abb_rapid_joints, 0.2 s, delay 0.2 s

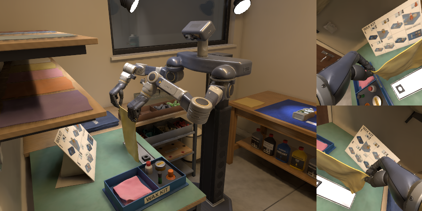R joints 66 92 -76 110 75 -71 49, 495 -228 1101, 0 14 -99, 100 0 0, 0, tips 16 39 125, 23 50 125, 6 49 126, -10 43 56, -22 42 51. L joints 22 88 -74 101 57 -91 71, 501 11 1100, 0 -8 -100, -100 7 0, 0, tips 13 -40 125, 25 -47 125, 7 -50 125, -10 -43 56, -22 -42 51. Torso joints 618. Base. Camera 955 988 1576, -49 -80 -35, -85 53 -3
T_ROB_R: MoveAbsJ [65.8,92.2,-76.2,109.9,75.2,-71.2,49.3], vmax, fine, tool0;
T_ROB_R: g_MoveTo 0.0;
T_ROB_R: Set_thumb [15.8,38.9,125.0];
T_ROB_R: Set_index [22.8,50.3,125.4];
T_ROB_R: Set_middle [5.8,49.2,126.4];
T_ROB_R: Set_ring [-10.1,43.1,56.1];
T_ROB_R: Set_little [-21.8,41.6,50.7];
T_ROB_L: MoveAbsJ [21.7,88.0,-73.7,100.8,56.6,-90.7,71.5], vmax, fine, tool0;
T_ROB_L: g_MoveTo 0.0;
T_ROB_L: Set_thumb [13.4,-40.0,125.3];
T_ROB_L: Set_index [25.0,-47.1,124.6];
T_ROB_L: Set_middle [7.2,-50.1,125.4];
T_ROB_L: Set_ring [-9.9,-42.5,55.7];
T_ROB_L: Set_little [-21.8,-42.0,50.8];
Set_torso [617.6];
Set_base [0.0,0.0,0.0];

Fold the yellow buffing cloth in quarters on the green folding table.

T_ROB_R: MoveAbsJ [63.0,90.6,-78.9,105.5,72.9,-68.9,47.7], vmax, fine, tool0;
T_ROB_R: Set_thumb [17.5,62.9,115.4];
T_ROB_R: Set_index [20.2,39.1,120.5];
T_ROB_R: Set_middle [4.9,36.5,119.1];
T_ROB_R: Set_ring [-10.5,42.7,55.9];
T_ROB_R: Set_little [-21.2,41.2,50.9];
T_ROB_L: MoveAbsJ [21.2,85.6,-75.8,96.9,53.9,-86.9,69.1], vmax, fine, tool0;
T_ROB_L: Set_thumb [17.1,-65.4,114.9];
T_ROB_L: Set_index [20.3,-38.0,120.7];
T_ROB_L: Set_middle [5.3,-40.1,119.9];
T_ROB_L: Set_ring [-10.0,-42.8,55.4];
T_ROB_L: Set_little [-21.2,-41.4,51.2];
Set_torso [616.6];
Set_base [0.0,0.1,0.0];
